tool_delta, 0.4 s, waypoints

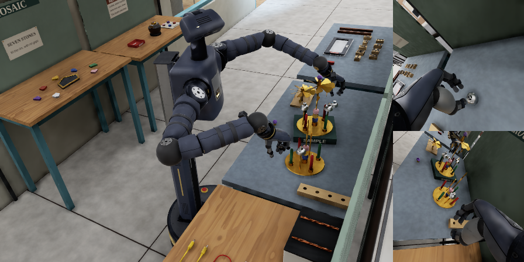R 212 880 1047, 0 100 0, 83 0 56, 23, tips 15 27 125, 23 66 126, 6 65 125, -10 41 65, -22 39 59. L 657 1025 1674, 0 100 0, -97 0 -23, 23, tips 15 -28 124, 24 -66 126, 6 -65 125, -10 -41 66, -21 -39 60. Base. Camera 1103, -6 58 81, 99 11 0

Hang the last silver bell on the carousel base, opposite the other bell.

R500500500500500500501t500499500i500500500m500500500r500500500l501500499 L499500544500499501501t500500500i500500500m500500500r499500500l500500501 B500500500
